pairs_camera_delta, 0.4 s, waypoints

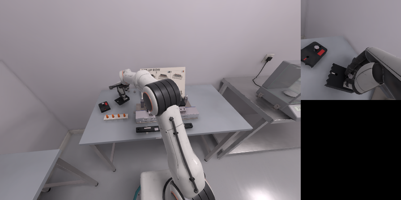R -241 -31 919, 0 74 68, -52 -58 63, 6, tips 21 52 176, 34 80 178, 9 80 177, -14 60 80, -31 59 73. Base. Head -6 42. Camera 1500, 0 -74 -67

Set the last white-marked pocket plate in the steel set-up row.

position x=+0 y=-23 z=-21 rotation rx=-0.2 ry=+0.1 rz=-0.1 grip=-6 thumb thumb_x=+1 thumb_y=+12 thumb_z=-4 index index_x=-2 index_y=-8 index_z=-3 middle middle_x=+0 middle_y=-6 middle_z=-3 ring ring_x=+0 ring_y=+2 ring_z=-1 little little_x=+1 little_y=+0 little_z=+0 | base forward=+0 left=+0 turn_left=+0.0
